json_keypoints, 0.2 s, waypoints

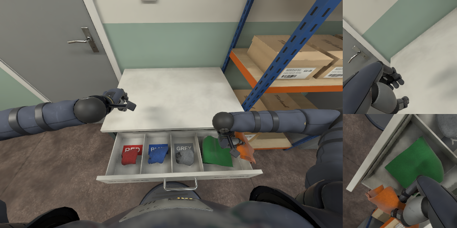R 315 -341 797, -4 -91 -42, 3 42 -91, 5, tips 15 28 125, 21 48 125, 8 48 125, -13 47 122, -28 49 109. L 506 177 915, 31 -1 -95, -95 2 -31, 27, tips 15 -26 124, 21 -67 125, 4 -68 125, -12 -68 122, -28 -69 109. Base. Head -5 52. Camera 125 -6 1310, 61 -5 -79, -9 -100 0
{"right": {"points": [319.9, -232.2, 846.9, 314.4, -346.2, 807.9, 315.1, -336.0, 785.7], "thumb": [15.4, 28.2, 125.4], "index": [21.0, 47.6, 124.8], "middle": [7.7, 47.8, 124.9], "ring": [-12.7, 47.0, 121.5], "little": [-27.9, 49.2, 109.1]}, "left": {"points": [469.1, 178.6, 1029.3, 484.4, 177.7, 908.1, 528.6, 176.6, 922.6], "thumb": [15.1, -26.0, 124.2], "index": [20.7, -67.5, 125.0], "middle": [3.8, -67.6, 124.9], "ring": [-12.2, -67.8, 121.8], "little": [-27.5, -69.5, 109.4]}, "base": [0.0, 0.0, 0.000], "head": [-0.088, 0.907]}

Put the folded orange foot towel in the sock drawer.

{"right": {"points": [319.8, -223.1, 840.7, 314.5, -336.1, 799.7, 315.0, -327.8, 781.5], "thumb": [19.8, 70.2, 106.4], "index": [18.5, 27.1, 114.6], "middle": [4.7, 37.5, 119.8], "ring": [-12.5, 47.5, 121.6], "little": [-27.8, 49.5, 109.1]}, "left": {"points": [468.9, 178.6, 1029.4, 484.3, 177.7, 908.2, 528.4, 176.6, 922.7], "thumb": [15.2, -25.8, 124.1], "index": [20.8, -68.0, 124.8], "middle": [4.3, -68.0, 124.8], "ring": [-12.3, -67.3, 121.6]}, "head": [-0.086, 0.907]}
